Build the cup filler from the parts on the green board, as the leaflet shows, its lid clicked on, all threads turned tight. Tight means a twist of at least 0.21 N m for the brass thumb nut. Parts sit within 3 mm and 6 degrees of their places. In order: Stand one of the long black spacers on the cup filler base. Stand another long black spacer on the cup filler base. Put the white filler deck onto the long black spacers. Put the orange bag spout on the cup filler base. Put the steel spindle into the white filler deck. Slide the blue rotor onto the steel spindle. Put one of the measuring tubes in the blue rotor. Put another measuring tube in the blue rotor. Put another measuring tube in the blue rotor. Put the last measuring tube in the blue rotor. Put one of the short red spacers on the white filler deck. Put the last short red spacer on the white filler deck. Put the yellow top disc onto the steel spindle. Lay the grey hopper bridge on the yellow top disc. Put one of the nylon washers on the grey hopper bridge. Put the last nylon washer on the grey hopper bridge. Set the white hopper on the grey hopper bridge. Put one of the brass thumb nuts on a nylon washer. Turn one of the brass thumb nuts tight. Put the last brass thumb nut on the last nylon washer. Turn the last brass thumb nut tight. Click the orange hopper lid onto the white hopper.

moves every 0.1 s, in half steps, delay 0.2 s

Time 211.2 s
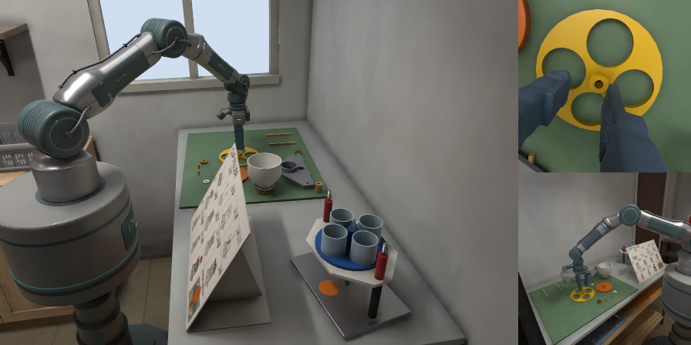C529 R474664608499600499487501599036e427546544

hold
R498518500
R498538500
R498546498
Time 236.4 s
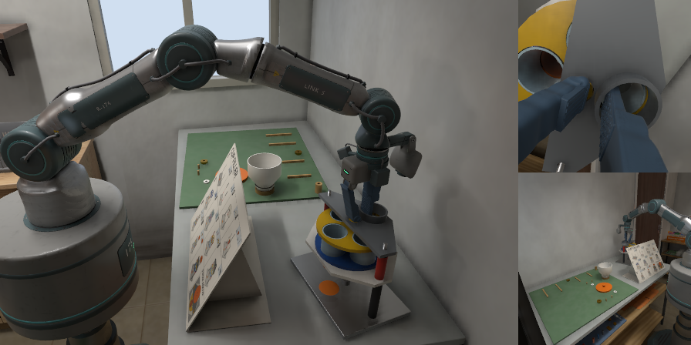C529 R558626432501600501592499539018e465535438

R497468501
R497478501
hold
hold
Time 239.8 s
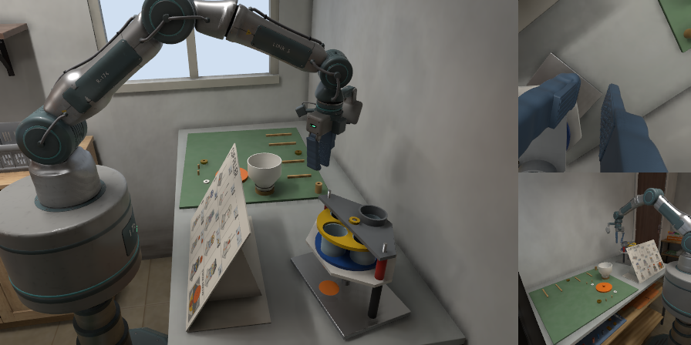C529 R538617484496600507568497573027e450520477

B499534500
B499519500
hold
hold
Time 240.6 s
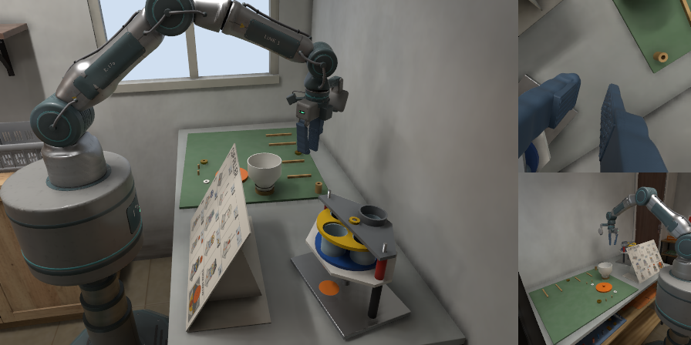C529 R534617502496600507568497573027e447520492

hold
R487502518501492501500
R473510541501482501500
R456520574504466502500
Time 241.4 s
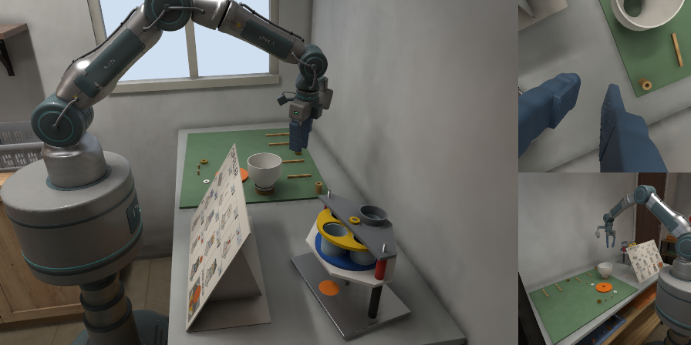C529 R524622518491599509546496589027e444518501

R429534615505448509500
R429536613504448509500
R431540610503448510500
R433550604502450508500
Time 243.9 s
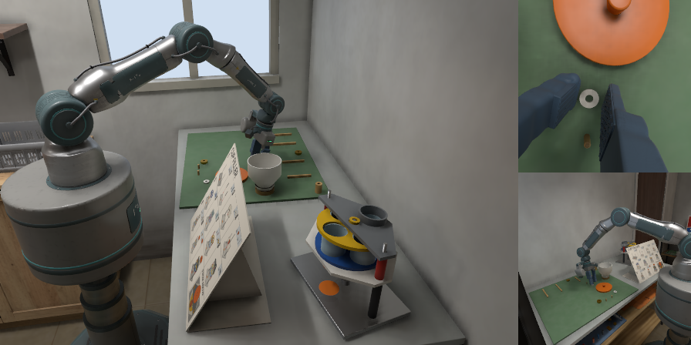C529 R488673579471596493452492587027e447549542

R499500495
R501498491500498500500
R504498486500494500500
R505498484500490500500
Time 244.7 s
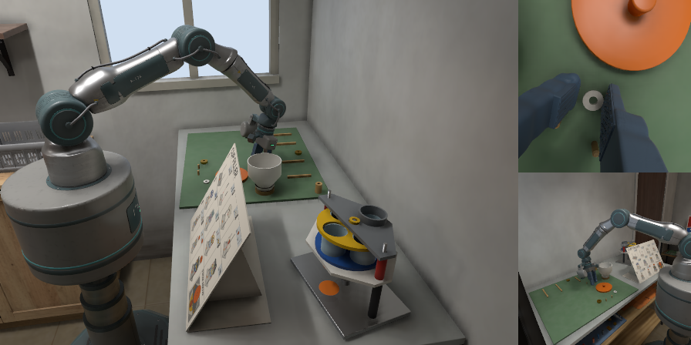C529 R490675575472596491443491582027e448550541

R519498469500472500500
R526498467500472500500
R532498464499472499500
R536498465499474499500
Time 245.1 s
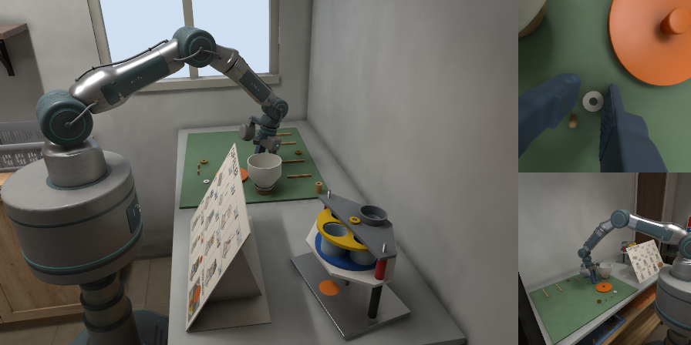C529 R494675570474595486428491569027e449551539

R539498465499478498500
R544498465500482500500
R544498465500488500500
R547498465499492498500
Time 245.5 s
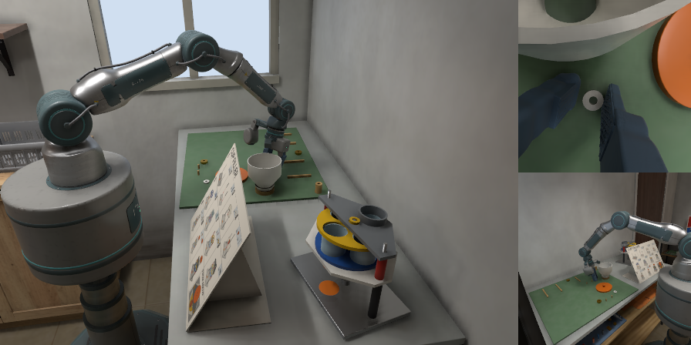C529 R502675563477595482418491556027e452554536

R546498467
R544498472
R537498476
R525498483
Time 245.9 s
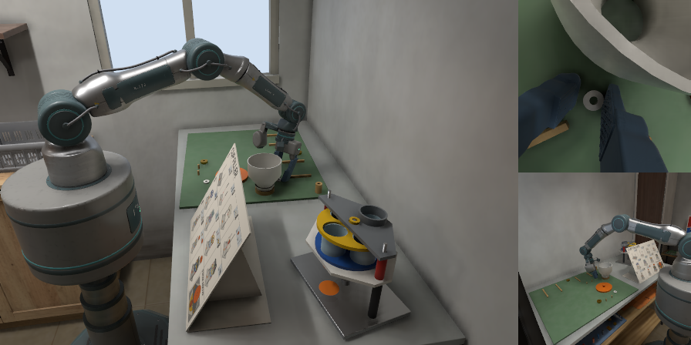C529 R512675557477595481416491553027e456560533

R513498490
hold
hold
hold
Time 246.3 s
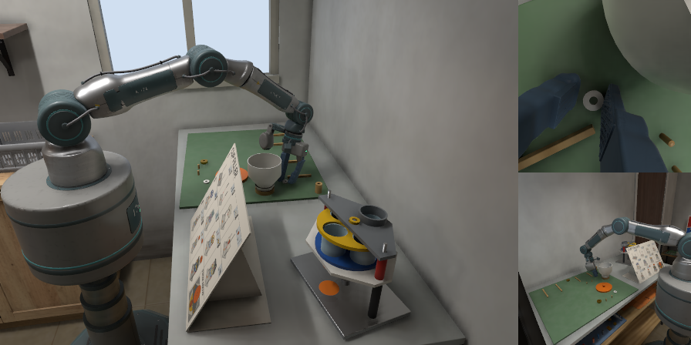C529 R516675555478596481416491553027e457563531

hold
R503498493502502499500
R511498487
R524498478500506500500
R534498475500510500500
R537498472500516500500
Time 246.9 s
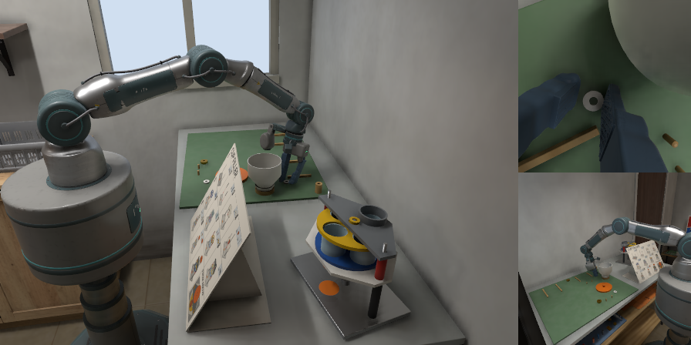C529 R518675553478596481416491554027e459564530

R538498470500520500500
R536498472502524499500
R532498473502528499500
R526498475503532497500
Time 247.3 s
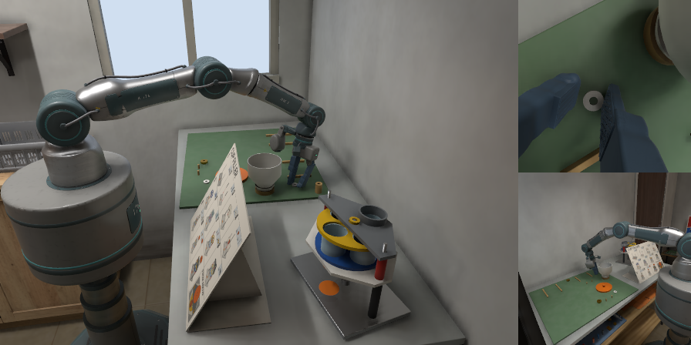C529 R526675548475596484424491564027e462574525

R522500477504532496500
R519500477503532494500
R518500476502532494500
R519500472502534497500
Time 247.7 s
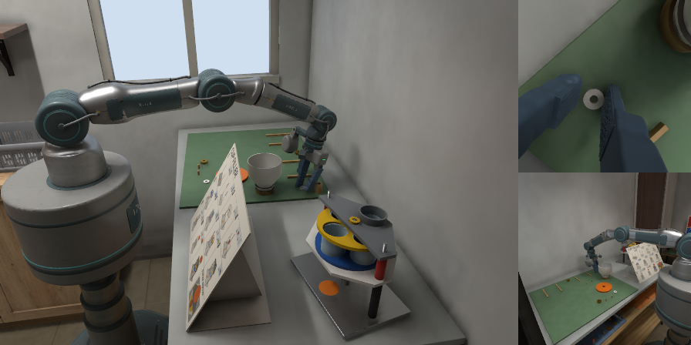C529 R532675544474596492440490579022e465577520

R510498481504534498500
R506498485503532499500
R505498485501530498500
R503498488501526498500
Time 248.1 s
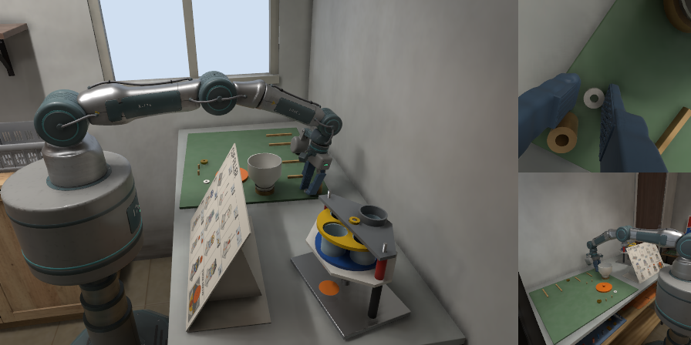C529 R536675540475597500461490592027e466577515

R502498488500522500500
R501498490500516500500
R498498491498512499500
R498498491499510498500
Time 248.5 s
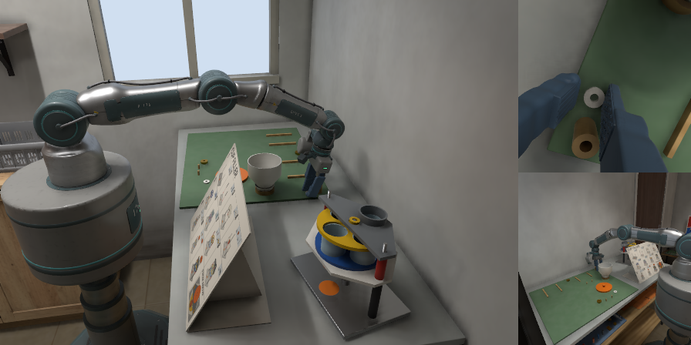C529 R537675538476597505478490597027e467577512

R498498491500508500500
hold
hold
hold
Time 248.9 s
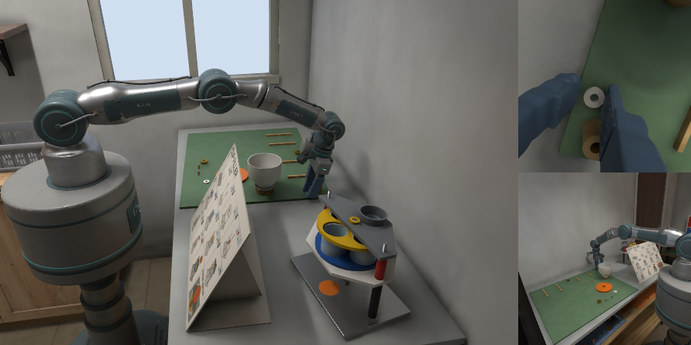C529 R537675536476597506485490598027e467576511

R500500498505506485500
R501500494511510474500
R497500491517510481500
R499498490523506495500
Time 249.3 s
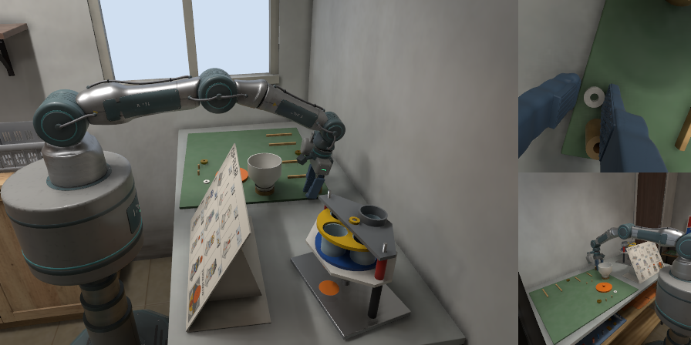C529 R538675536483598509487489598027e466565510

R499498492526502501500
R499498494528502504500
R497498496528502504500
R498498498522502503500
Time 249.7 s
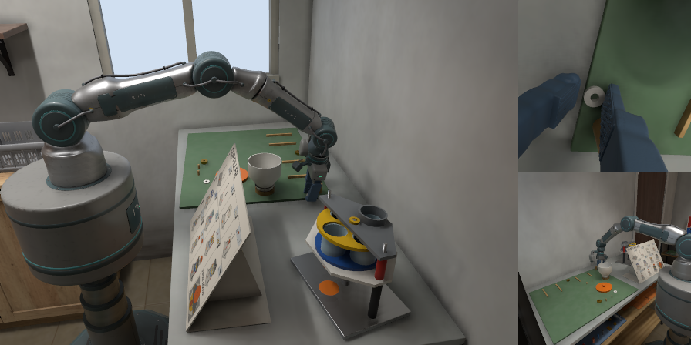C529 R538676535488596525490473596027e466562503

R498500500512502502500
R496502501504500501500
hold
hold
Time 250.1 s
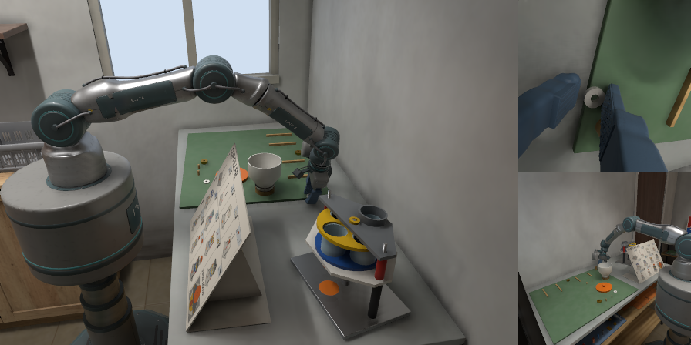C529 R538676534487591538492460591027e467564499

R496502501500500502488
hold
hold
R496502501498500500500
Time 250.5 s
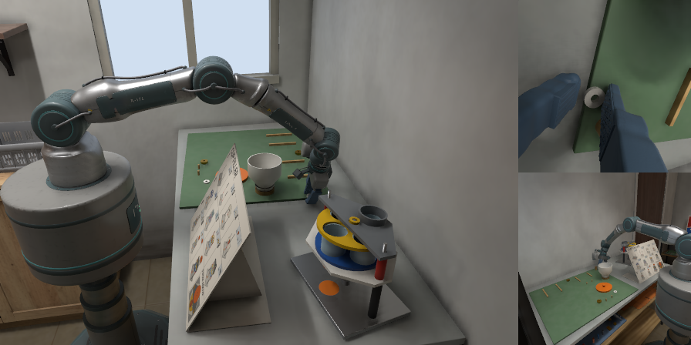C529 R538676534487591539492460591024e467564499

hold
hold
R496490501500498500496
R496476501
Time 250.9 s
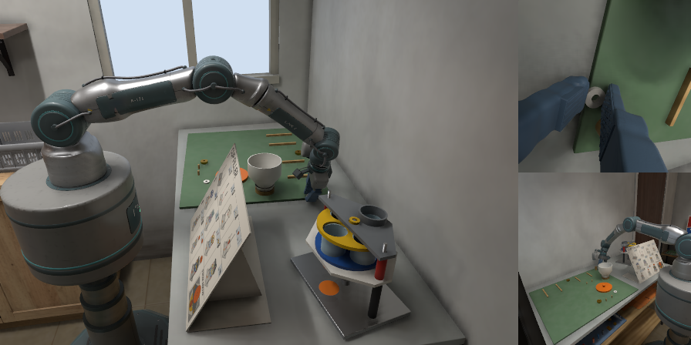C529 R538676534487591539492460591018e467564499

R498448502
R497424495498502500500
R498402471498514502500
R502392442500528502500
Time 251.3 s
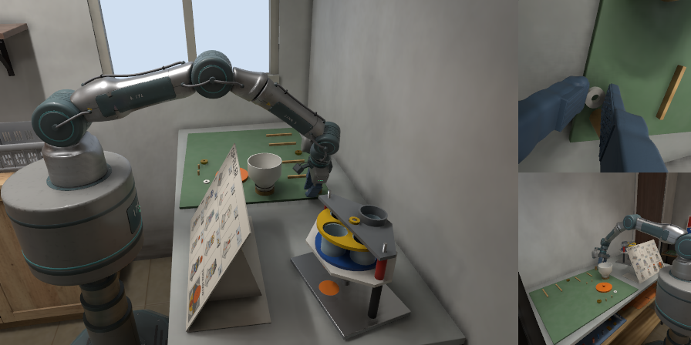C529 R538667534487592538492461592018e465556499

R506396412502542500500
R507410396502550500500
R506422388500556500500
R506426384498558500500
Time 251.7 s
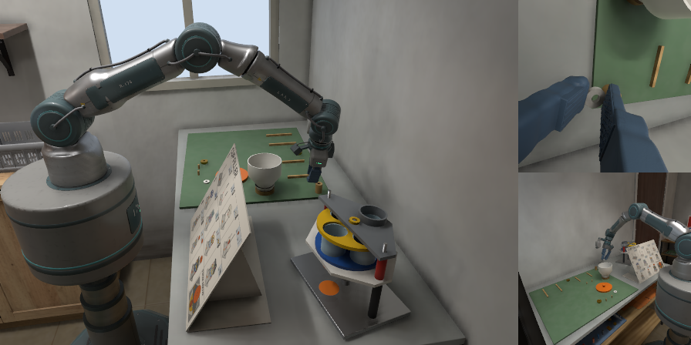C529 R540646518498591541518460590018e458537489

R506426383498556501500
R506426382500556500500
R507428382500558500500
R507428381498558501500
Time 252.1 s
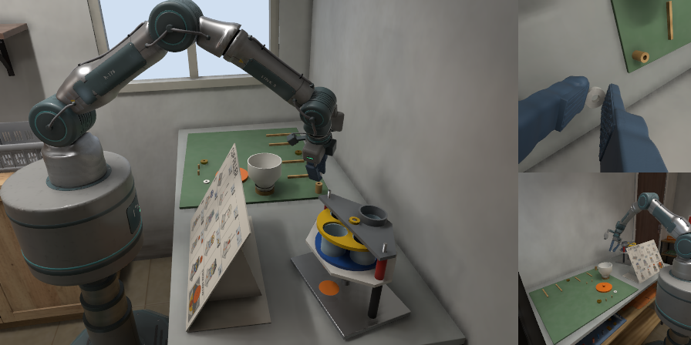C529 R541631493515591538553460575018e449524478

R508430380497558500500
R506440383499556499500
R503474400498548499500
R503508426497536501500
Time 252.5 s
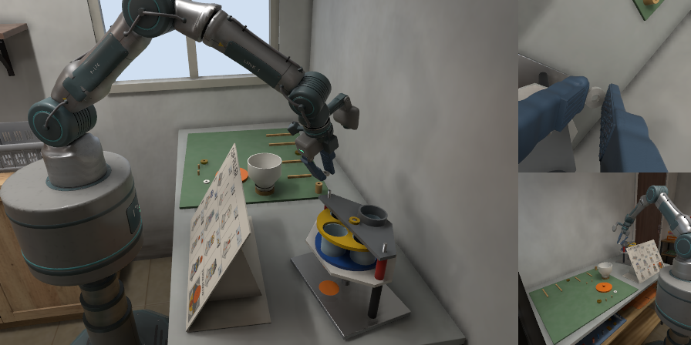C529 R543617467529591529579460546018e441516469

R502522462497520501500
R500516491498508499500
R497506503
R497500503
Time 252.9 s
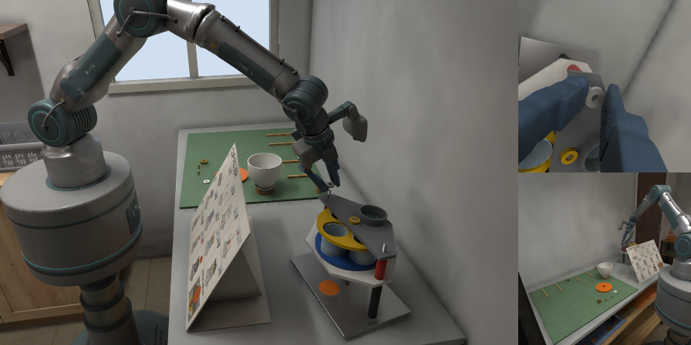C529 R544620457533592523586461532018e441517466

hold
hold
hold
hold
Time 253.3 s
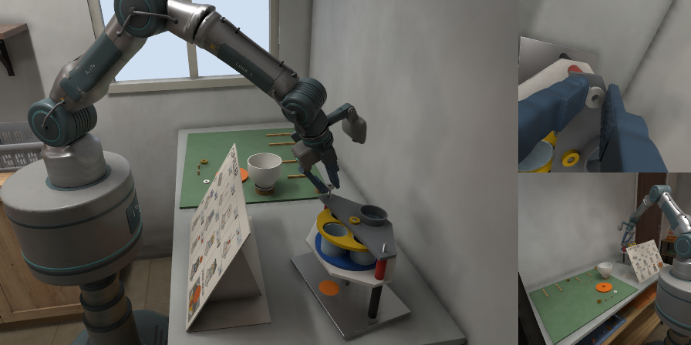C529 R544620457533592522586461532018e441517466

R496496505
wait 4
R497500501
R499502502
R500504500499500502500
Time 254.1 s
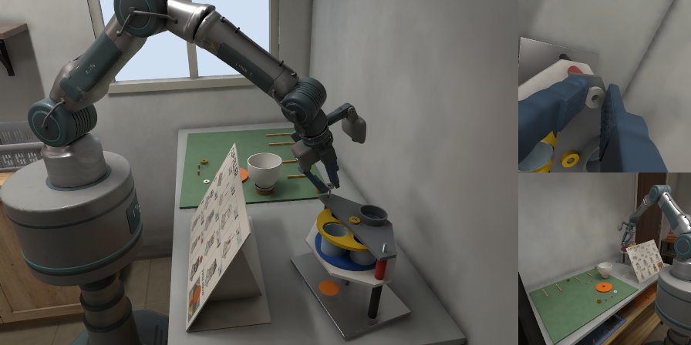C529 R544620457533592522586461532018e441517466

R498504499
R497504501
R497504503
R497504503
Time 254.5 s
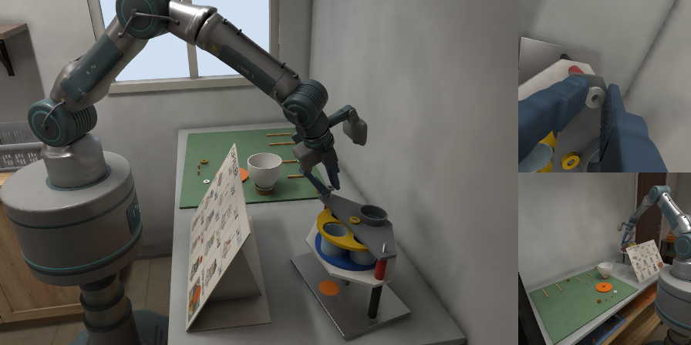C529 R544622457532592522587462532018e441518466

R497506501
R497506501
R497506501
R497504501
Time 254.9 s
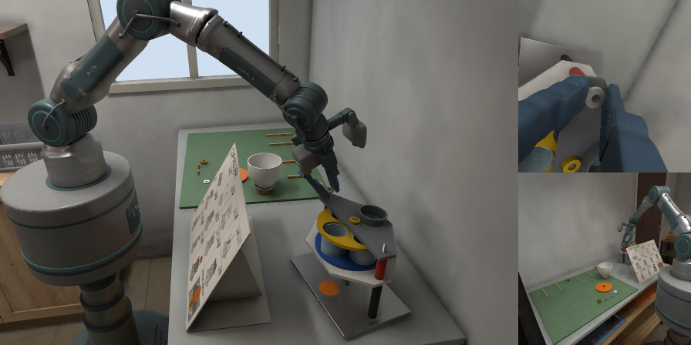C529 R544624457533592522587462532018e442518466

R497504503
R497502503
hold
hold
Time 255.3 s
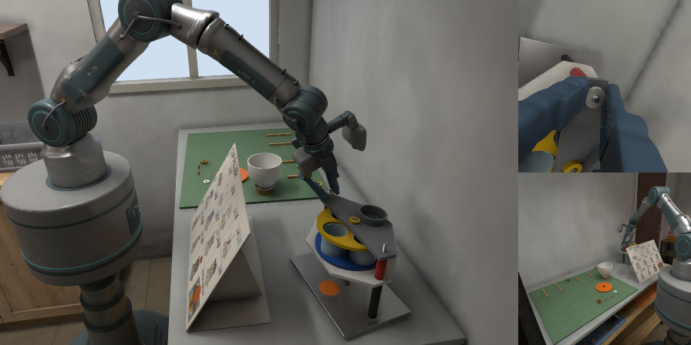C529 R544625457533592522587462532018e442519466

R497498501500498500510
R497498501500500500508
R497496501500500500500
hold
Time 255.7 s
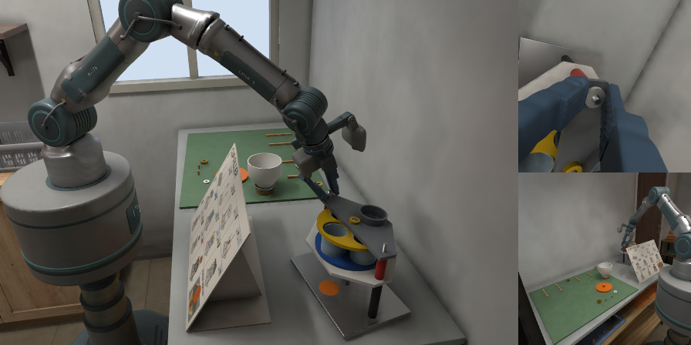C529 R544625457532592522587462532027e443519466

hold
R499498502
R501498503
hold
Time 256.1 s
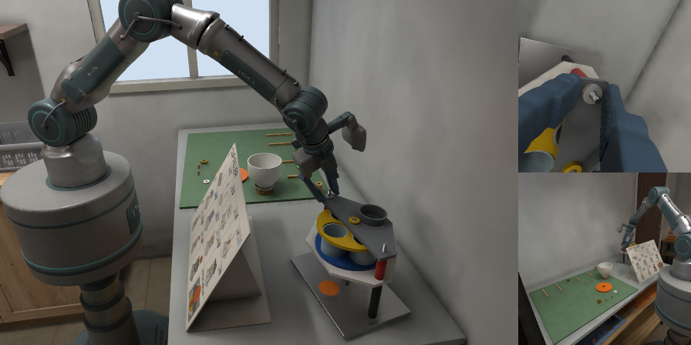C529 R544625457532592522587462532026e443519466

hold
hold
R498466504
R497434507
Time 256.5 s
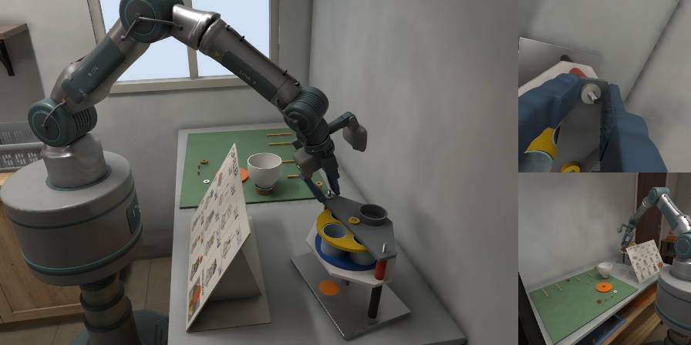C529 R545625457532592522587462532026e443519466

R486422533497494501500
R472438566497488503500
R463468600496482505500
R456494617495480506500
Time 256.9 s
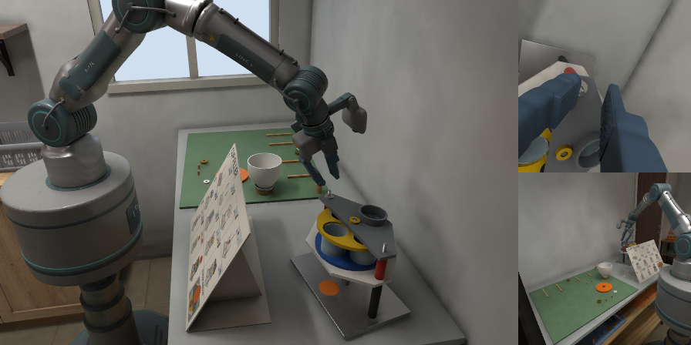C529 R542612464531592522585463536026e438512470

R452512624495478506500
R451516624496476507500
R450516624496476507500
R451518623494478506500
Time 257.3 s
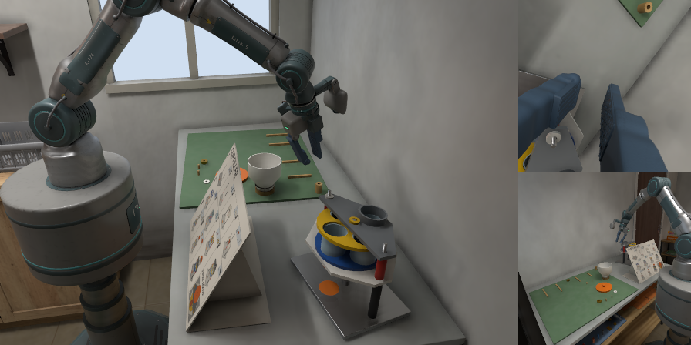C529 R533614489523595523580468551026e434507481

R451518623494478505500
R451518622493478505500
R452518623495478503500
R452518622496476504500
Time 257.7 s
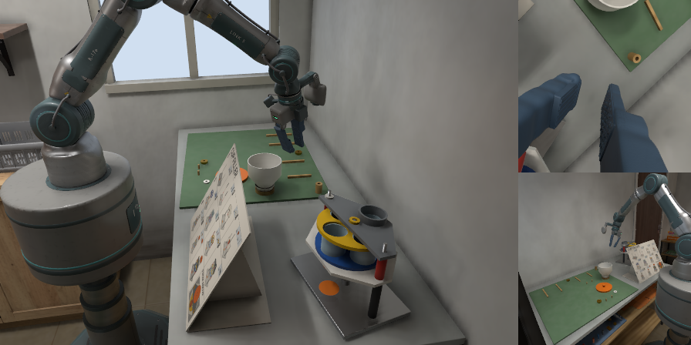C529 R523618515516596521572474565026e431505493

R453516623494476506500
R454516622493478504500
R453518619494478502500
R455516610494480502500
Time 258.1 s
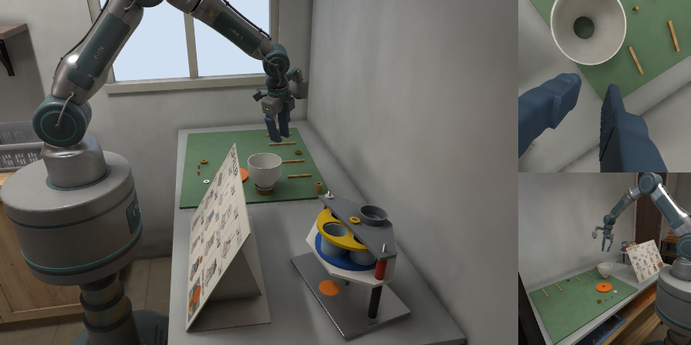C529 R514622541510598518560480577026e430506506

R467510585497484502500
R478506555498490501500
R489502523
R496498505501498502500
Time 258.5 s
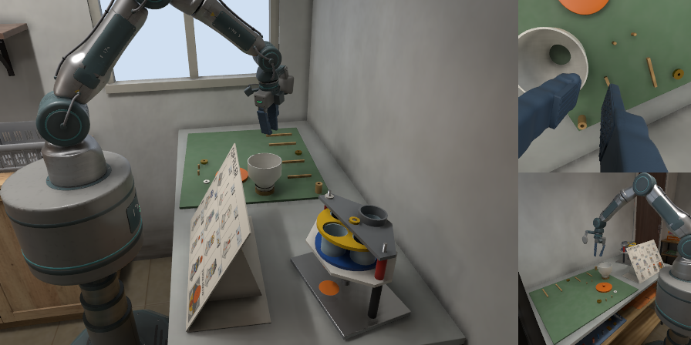C529 R506625559506599515551484585026e430509516

hold
hold
hold
hold
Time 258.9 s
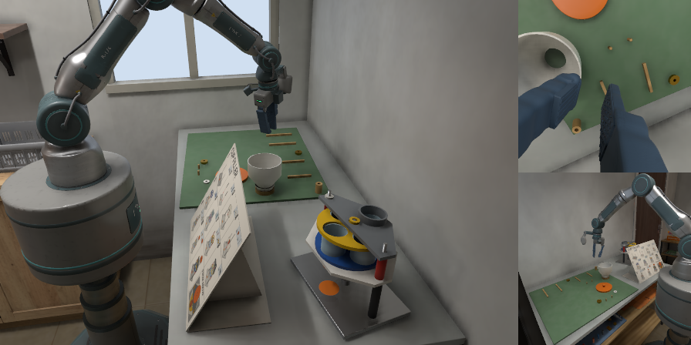C529 R506626560505599515550484585026e430509516

R497496495
R499496494
R499498494
R498498497
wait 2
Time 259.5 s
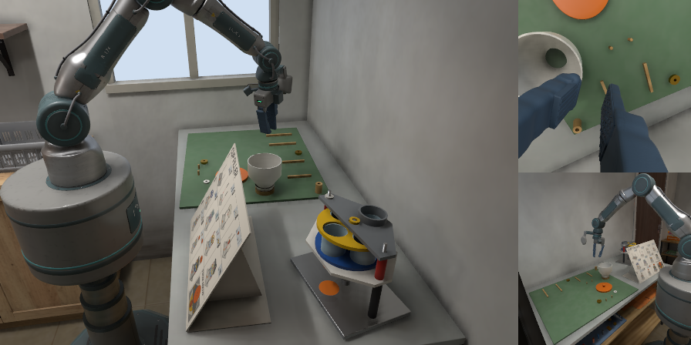C529 R506626560505599515550484585026e430509516

B498499500
B491495500
B480489500
B468483500
B457477500
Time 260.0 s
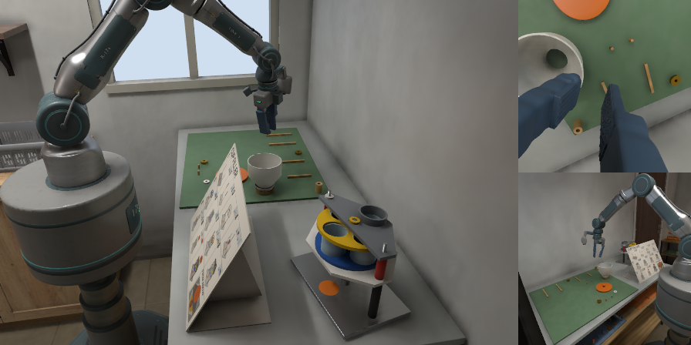C529 R504626558505599515550485585026e426509513

B450473500
B445471500
B444470500
B445470500
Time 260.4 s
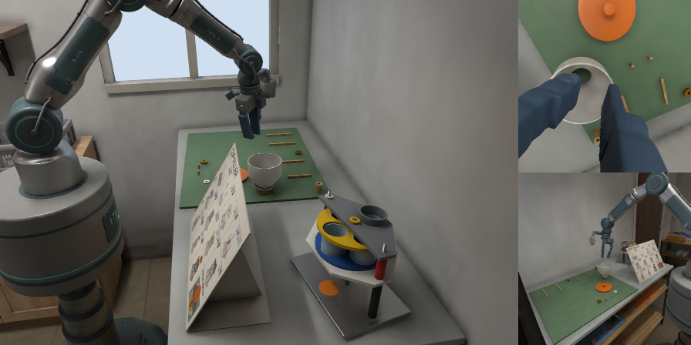C529 R487625545505599515550484585026e408509499

B449472500
B456477500
B465482500
B477488500
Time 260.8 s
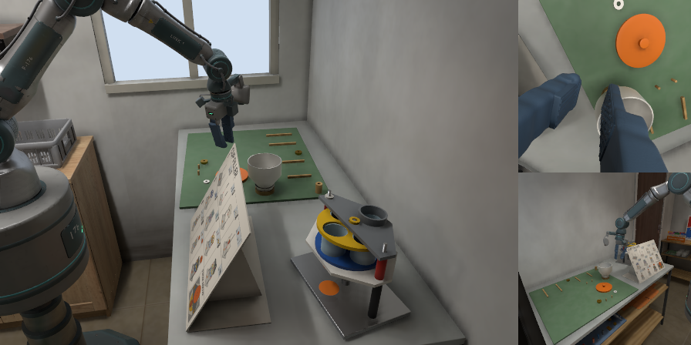C529 R467625529506599515550484585026e389509485

B489494500
hold
hold
hold
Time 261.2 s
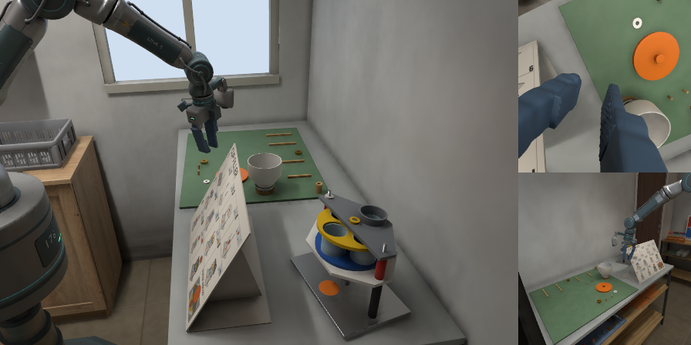C529 R460625524506599515550484585026e384510480

hold
hold
hold
hold
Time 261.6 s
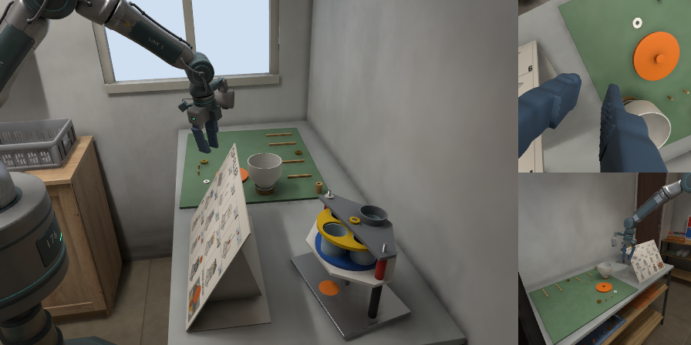C529 R460626524505599515550484585026e383509480

R493514511500498500500
R487536529498494501500
R479568556496490500500
R473592575496486500500
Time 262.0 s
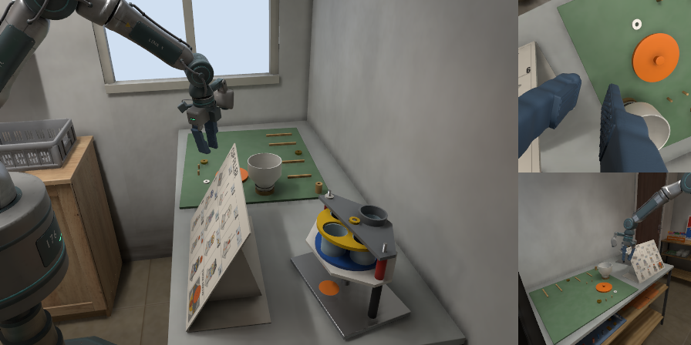C529 R458629527505599515549485586026e385511483

R467606583496484500500
R468604585496484500500
R468604585496484500500
R471598580496486500500
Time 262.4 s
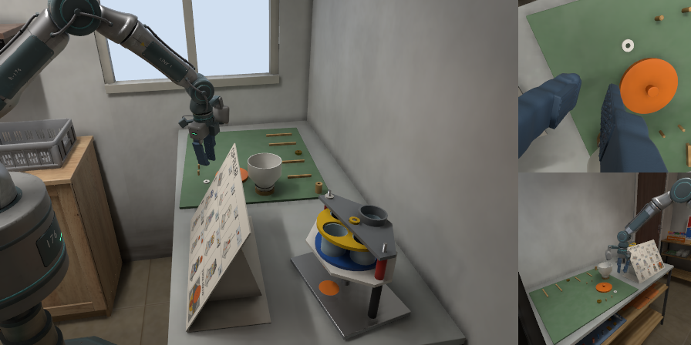C529 R453650544503599511539489591026e390524497

R476576561497490499500
R483550540499492498500
R491522518
hold
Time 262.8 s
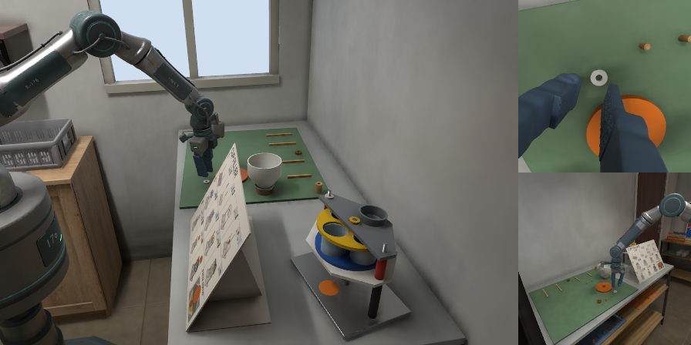C529 R448668557502600508531492595026e392537508

hold
hold
hold
hold
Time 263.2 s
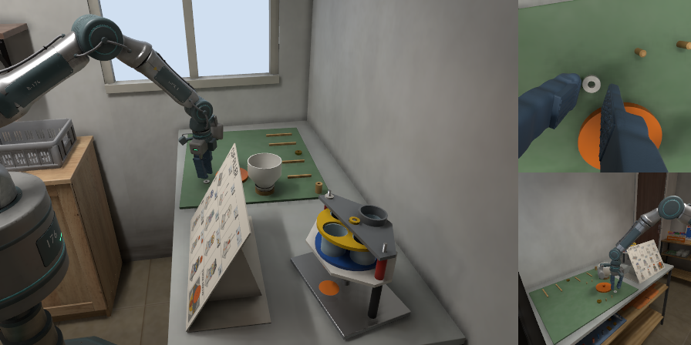C529 R448669558502600508531491595026e392538509

hold
R499496498
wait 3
R499510496
R499524496
R499530496
R497526497
